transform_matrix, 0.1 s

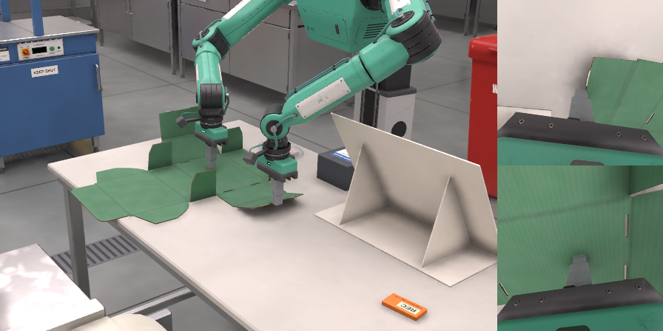R 557 63 15, 1 0 -100, 11 -99 1, 0. L 534 411 40, -5 0 -100, 10 -100 0, 0. Base. Camera 1316 1727 759, -43 -82 -38, -88 47 1
right matrix: 0.994 0.112 0.006 0.557 0.112 -0.994 -0.004 0.063 0.006 0.005 -1.000 0.015; gripper: 0.000
left matrix: 0.994 0.096 -0.047 0.534 0.096 -0.995 -0.005 0.411 -0.047 0.000 -0.999 0.040; gripper: 0.000
base: 0.000 0.000 0.000

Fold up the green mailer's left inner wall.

right matrix: 0.994 0.111 0.006 0.556 0.111 -0.994 -0.002 0.063 0.005 0.002 -1.000 0.009
left matrix: 0.995 0.096 -0.038 0.537 0.093 -0.992 -0.080 0.390 -0.045 0.076 -0.996 0.067
